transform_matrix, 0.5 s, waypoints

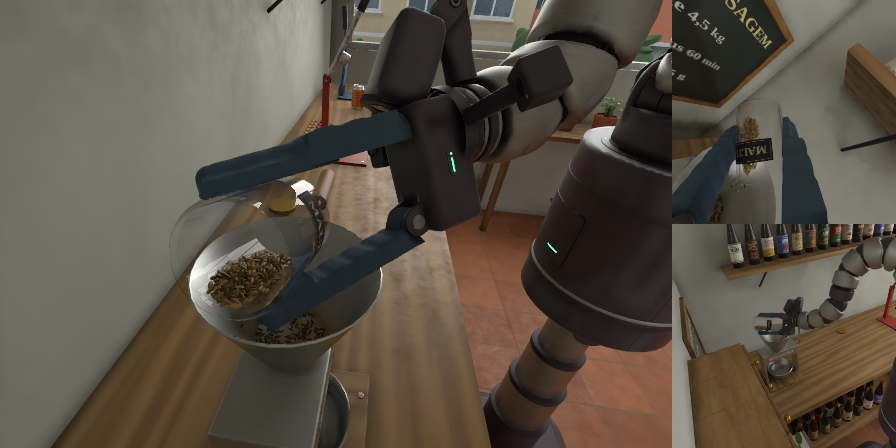R 607 453 1320, 80 59 -11, 36 -33 88, 69. Camera 514 633 1431, 9 -82 -56, -99 -14 5
matrix: -0.477 0.357 0.803 0.607 0.742 -0.326 0.586 0.453 0.471 0.875 -0.109 1.320; gripper: 0.069

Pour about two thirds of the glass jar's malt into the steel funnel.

matrix: -0.476 0.358 0.803 0.607 0.741 -0.328 0.586 0.451 0.473 0.874 -0.109 1.322; gripper: 0.059
